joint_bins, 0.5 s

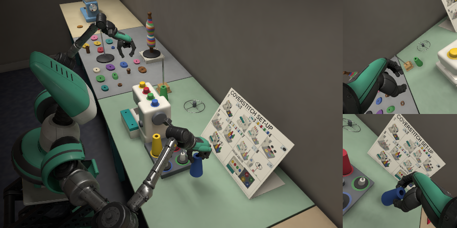R joints 128 75 -85 109 84 -76 28, 581 -309 171, 1 0 -100, 99 13 1, 30, tips 15 23 124, 24 67 126, 6 69 125, -10 42 56, -22 42 51. L joints 146 74 -80 96 91 -99 22, 518 383 317, -1 0 -100, -100 0 1, 29, tips 15 -25 124, 23 -68 125, 7 -68 125, -10 -40 66, -21 -39 60. Torso joints 86. Base. Camera 181 -949 1008, 32 71 -63, 91 -41 0

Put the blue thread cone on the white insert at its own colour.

133 122 148 171 149 115 144 41 128 128 128 128 128 128 128 128 128 128 128 128 128 128 128 128 128 128 128 128 128 128 76 128 128 128 128 128 128 128 128 128 128 128 128 128 128 128 128 128 128 128
